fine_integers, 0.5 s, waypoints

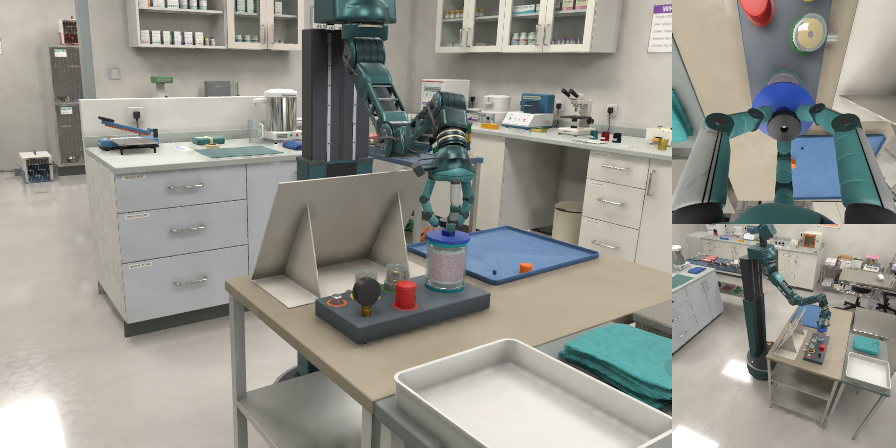R 662 -86 186, 0 0 -100, -93 37 0, 36, tips 0 -25 153, 22 13 153, -24 14 153. Base. Camera 1678 -804 508, -88 40 -26, 41 91 1
66221,-8631,18551,17667,-25924,3,3598,0,-2498,15282,2223,1283,15317,-2444,1411,15334,0,0,0

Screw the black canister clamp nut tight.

66200,-8529,18490,2504,-31266,-14,1876,0,-1513,14899,1116,629,14807,-1315,765,14834,1,0,-3
